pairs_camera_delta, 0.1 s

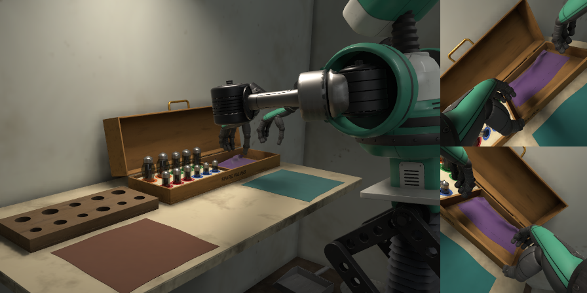R 190 -22 1616, -3 98 20, -87 -12 48, 51, tips 15 14 124, 21 80 125, 4 80 125, -13 81 122, -27 82 109. L 61 7 1463, 1 97 25, 64 18 -75, 52, tips 15 -14 124, 21 -81 125, 4 -81 125, -13 -81 122, -27 -82 110. Base. Camera 1209, 2 -98 -21

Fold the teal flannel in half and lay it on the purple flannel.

R: position x=+25 y=+6 z=-20 rotation rx=+0.0 ry=-0.5 rz=-0.1 grip=+14 thumb thumb_x=+0 thumb_y=-7 thumb_z=+0 index index_x=+0 index_y=+7 index_z=+0 middle middle_x=+0 middle_y=+7 middle_z=+0 ring ring_x=+0 ring_y=+7 ring_z=+0 little little_x=+1 little_y=+6 little_z=+0 | L: position x=+27 y=+6 z=-20 rotation rx=-0.6 ry=-0.7 rz=+0.7 grip=+14 thumb thumb_x=+0 thumb_y=+7 thumb_z=+0 index index_x=+0 index_y=-7 index_z=+0 middle middle_x=+0 middle_y=-7 middle_z=+0 ring ring_x=+0 ring_y=-6 ring_z=+0 little little_x=+0 little_y=-8 little_z=-1 | base forward=+0 left=+0 turn_left=+0.0
